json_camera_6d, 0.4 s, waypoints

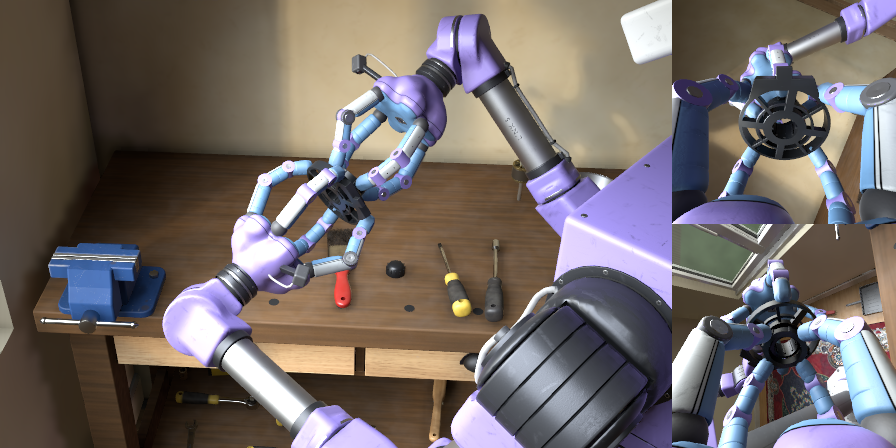R 27 -73 1367, -64 76 -15, 61 61 50, 51, tips 0 -34 178, 36 0 178, 0 37 178, -35 1 178. L -5 -41 1358, 69 -65 32, 72 64 -26, 104, tips 0 64 178, 63 1 178, 0 -60 178, -61 1 178. Camera 1066, 0 -81 -58
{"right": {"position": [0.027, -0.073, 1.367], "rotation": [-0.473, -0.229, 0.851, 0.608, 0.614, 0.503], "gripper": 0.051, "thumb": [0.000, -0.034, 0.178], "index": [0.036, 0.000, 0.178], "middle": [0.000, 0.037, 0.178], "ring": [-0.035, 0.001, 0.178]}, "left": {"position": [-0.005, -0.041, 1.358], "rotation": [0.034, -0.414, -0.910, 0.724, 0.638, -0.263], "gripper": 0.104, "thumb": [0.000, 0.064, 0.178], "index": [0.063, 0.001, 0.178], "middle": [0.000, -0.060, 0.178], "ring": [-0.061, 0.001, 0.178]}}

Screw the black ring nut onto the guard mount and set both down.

{"right": {"position": [0.027, -0.069, 1.369], "rotation": [-0.501, -0.193, 0.844, 0.540, 0.692, 0.479], "gripper": 0.037, "thumb": [0.000, -0.012, 0.167], "index": [0.004, 0.000, 0.161], "middle": [0.000, 0.004, 0.162], "ring": [-0.003, 0.001, 0.161]}, "left": {"position": [-0.005, -0.042, 1.356], "rotation": [0.347, -0.092, -0.933, 0.642, 0.749, 0.165], "gripper": 0.089, "thumb": [0.001, 0.040, 0.172], "index": [0.028, 0.011, 0.166], "middle": [-0.001, -0.035, 0.172], "ring": [-0.032, 0.001, 0.171]}}
